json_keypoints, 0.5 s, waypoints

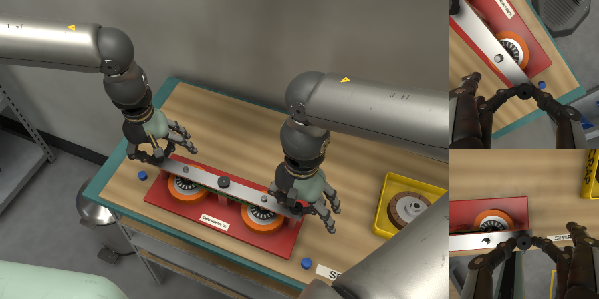R 454 -294 126, -1 -6 -100, -24 -97 6, 21, tips 0 -21 145, 23 77 145, 0 19 146, -23 78 145. L 541 24 126, 3 -6 -100, -52 85 -7, 22, tips 0 22 144, 23 -78 145, 0 -18 147, -23 -78 145. Base. Camera 80 -229 838, 57 12 -82, 16 -99 -4
{"right": {"points": [455.0, -286.7, 245.7, 458.9, -274.1, 124.7, 448.8, -314.2, 127.3], "thumb": [0.0, -20.6, 144.5], "index": [23.0, 77.2, 145.1], "middle": [0.0, 18.6, 145.9], "ring": [-23.0, 78.0, 145.0]}, "left": {"points": [537.7, 31.2, 245.9, 530.4, 41.7, 124.7, 552.3, 6.1, 127.6], "thumb": [0.0, 21.7, 144.3], "index": [23.0, -78.2, 145.0], "middle": [0.0, -17.9, 146.6], "ring": [-23.0, -77.6, 145.5]}, "base": [0.0, 0.0, 0.000]}

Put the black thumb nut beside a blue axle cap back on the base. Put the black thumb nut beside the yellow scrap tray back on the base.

{"right": {"points": [460.7, -293.9, 245.7, 465.7, -292.6, 125.0, 439.4, -297.1, 126.9], "thumb": [0.0, -13.1, 142.3], "index": [23.0, 77.8, 145.0], "middle": [0.0, 6.9, 141.8], "ring": [-23.0, 77.9, 145.1]}, "left": {"points": [545.5, 29.5, 245.3, 546.7, 33.5, 124.6, 530.9, 11.3, 126.8], "thumb": [0.0, 13.8, 141.8], "index": [23.0, -78.5, 145.1], "middle": [0.0, -6.1, 142.9], "ring": [-23.0, -77.8, 145.1]}, "base": [0.0, -0.1, 0.000]}
